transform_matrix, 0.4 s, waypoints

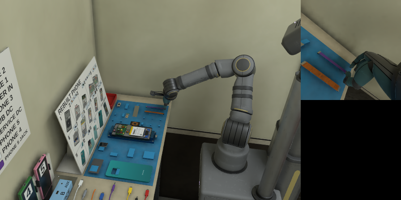R 368 -276 19, 12 1 -99, -7 -100 -2, 6, tips 14 26 91, 15 53 92, 5 36 62. Base. Camera 265 979 928, 12 -81 -57, -99 -16 3
matrix: 0.990 -0.070 0.123 0.368 -0.072 -0.997 0.013 -0.276 0.121 -0.022 -0.992 0.019; gripper: 0.006; thumb: 0.014 0.026 0.091; index: 0.015 0.053 0.092; middle: 0.005 0.036 0.062
base: 0.000 0.000 0.000

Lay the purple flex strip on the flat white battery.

matrix: 0.989 -0.061 0.135 0.367 -0.063 -0.998 0.010 -0.277 0.134 -0.018 -0.991 0.003
